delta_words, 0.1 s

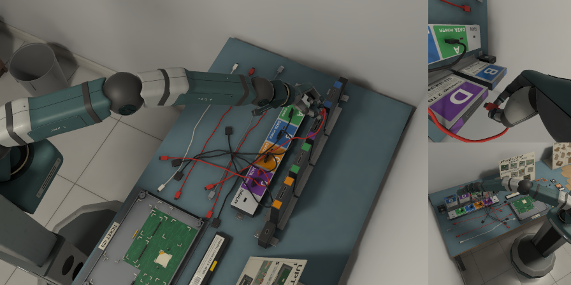R 216 1242 705, 66 62 -41, 44 13 89, 2, tips 16 34 124, 16 57 125, 7 45 62. Base. Camera 1431, -7 89 45, 100 7 0

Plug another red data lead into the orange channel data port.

R left 5 tipaway 0 close 1t504526489i505475488m500500500 B500500500
